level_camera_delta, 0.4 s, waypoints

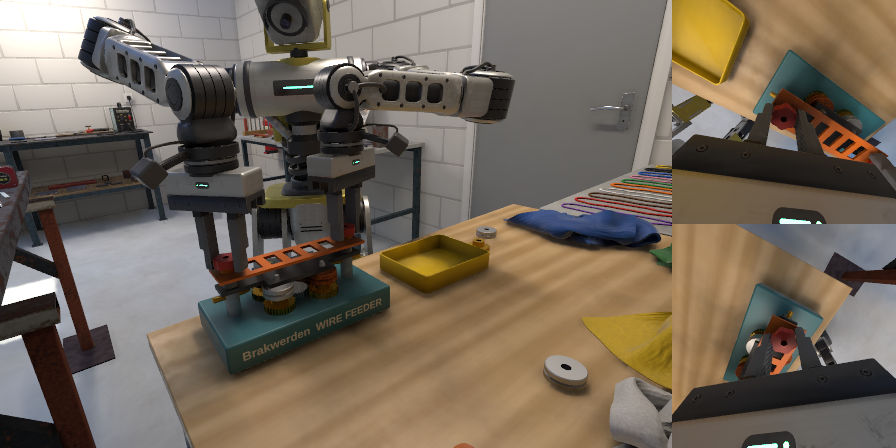R -154 199 455, 0 100 0, -96 0 29, 32. L 5 199 559, 0 100 0, -60 0 -80, 32. Base. Camera 327, -1 32 95, 100 5 0

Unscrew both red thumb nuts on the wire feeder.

R500500501500391500470 L500500499500392499468 B500500500
